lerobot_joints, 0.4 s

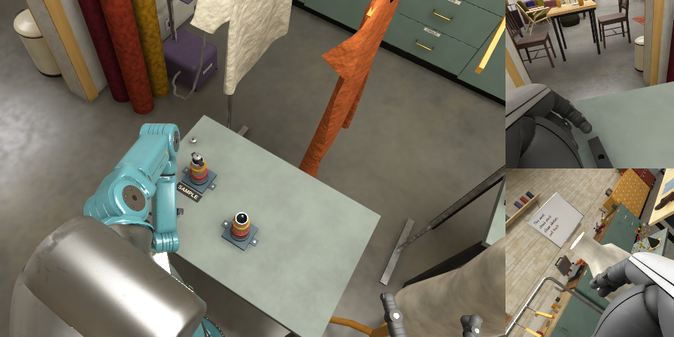R joints 97 44 -39 127 -123 81 -32, 426 -103 744, 46 89 0, 88 -46 -15, 96, tips 15 -12 123, 21 106 124, 4 106 125. L joints 41 57 -126 119 34 -95 -107, 66 422 21, 28 41 -87, 83 -56 0, 47, tips 16 -4 125, 16 -88 125, 6 -44 74. Torso joints 469. Base. Camera 149 -106 1247, 20 45 -87, 96 -27 8
{"right_j1.pos": 97.0, "right_j2.pos": 44.1, "right_j3.pos": -39.5, "right_j4.pos": 127.3, "right_j5.pos": -123.3, "right_j6.pos": 80.7, "right_j7.pos": -31.9, "right_grip.pos": 100, "right_thumb_x.pos": 15.0, "right_thumb_y.pos": -12.0, "right_thumb_z.pos": 123.1, "right_index_x.pos": 21.2, "right_index_y.pos": 105.6, "right_index_z.pos": 124.3, "right_middle_x.pos": 4.0, "right_middle_y.pos": 106.3, "right_middle_z.pos": 125.3, "left_j1.pos": 41.1, "left_j2.pos": 56.7, "left_j3.pos": -125.9, "left_j4.pos": 119.3, "left_j5.pos": 34.2, "left_j6.pos": -94.7, "left_j7.pos": -107.4, "left_grip.pos": 48, "left_thumb_x.pos": 15.6, "left_thumb_y.pos": -4.1, "left_thumb_z.pos": 124.7, "left_index_x.pos": 15.5, "left_index_y.pos": -87.6, "left_index_z.pos": 125.4, "left_middle_x.pos": 6.4, "left_middle_y.pos": -43.8, "left_middle_z.pos": 73.9, "t1.pos": 469.1, "forward.pos": 0.0, "left.pos": 0.0, "turn_left.pos": 0.0}

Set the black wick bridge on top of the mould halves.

{"right_j1.pos": 97.0, "right_j2.pos": 44.0, "right_j3.pos": -39.6, "right_j4.pos": 127.3, "right_j5.pos": -123.4, "right_j6.pos": 80.7, "right_j7.pos": -31.9, "right_grip.pos": 100, "right_thumb_x.pos": 15.0, "right_thumb_y.pos": -12.0, "right_thumb_z.pos": 123.1, "right_index_x.pos": 21.2, "right_index_y.pos": 105.6, "right_index_z.pos": 124.3, "right_middle_x.pos": 4.0, "right_middle_y.pos": 106.3, "right_middle_z.pos": 125.3, "left_j1.pos": 40.5, "left_j2.pos": 55.8, "left_j3.pos": -125.8, "left_j4.pos": 116.8, "left_j5.pos": 34.2, "left_j6.pos": -93.0, "left_j7.pos": -108.1, "left_grip.pos": 41, "left_thumb_x.pos": 15.4, "left_thumb_y.pos": -11.4, "left_thumb_z.pos": 124.7, "left_index_x.pos": 15.4, "left_index_y.pos": -78.6, "left_index_z.pos": 125.4, "left_middle_x.pos": 6.4, "left_middle_y.pos": -43.8, "left_middle_z.pos": 72.9, "t1.pos": 469.2, "forward.pos": 0.0, "left.pos": 0.0, "turn_left.pos": 0.0}
